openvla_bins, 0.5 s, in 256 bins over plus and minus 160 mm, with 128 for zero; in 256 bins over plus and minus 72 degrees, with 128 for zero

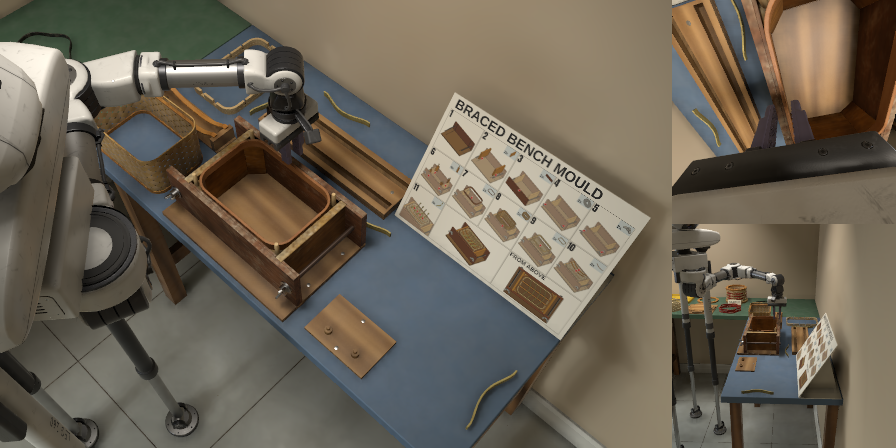R -87 -140 1394, 0 54 84, -69 61 -39, 20. Base. Camera 1264, -1 -54 -84

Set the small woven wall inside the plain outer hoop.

128 125 123 128 128 128 47 128 128 128
